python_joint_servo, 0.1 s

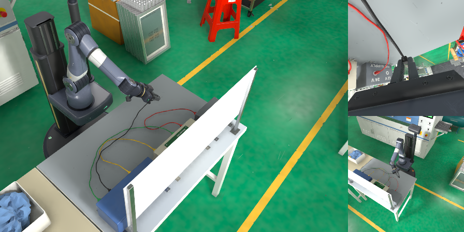R joints -7 19 97 55 52 -93, 495 198 88, 26 68 -68, -93 36 0, 12. Torso joints 309. Base. Camera 1277 -707 1345, -38 53 -76, 76 64 6
arm.servo_j([-0.120, 0.337, 1.697, 0.952, 0.912, -1.617])
arm.gripper.move(0.012)
torso.move(0.309)
base.move(0.000, 0.000, 0.000)

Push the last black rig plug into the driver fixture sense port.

arm.servo_j([-0.079, 0.311, 1.703, 0.938, 0.840, -1.516])
arm.gripper.move(0.000)
